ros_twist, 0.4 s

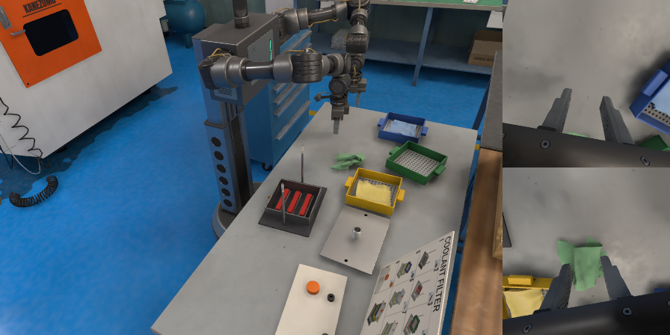R 486 -27 169, -1 0 -100, -31 95 0, 39. L 474 224 148, 0 0 -100, 96 28 0, 40. Base. Camera 874 -1262 1041, -43 63 -64, 86 50 -9

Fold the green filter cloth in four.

right_twist: {linear: {x: 0.010, y: 0.030, z: -0.135}, angular: {x: 0.01, y: 0.01, z: -0.23}}
right_gripper: {position: 0.039}
left_twist: {linear: {x: 0.000, y: 0.000, z: 0.000}, angular: {x: 0.00, y: 0.00, z: 0.00}}
left_gripper: {position: 0.040}
cmd_vel: {linear: {x: 0.000, y: 0.000}, angular: {z: 0.000}}
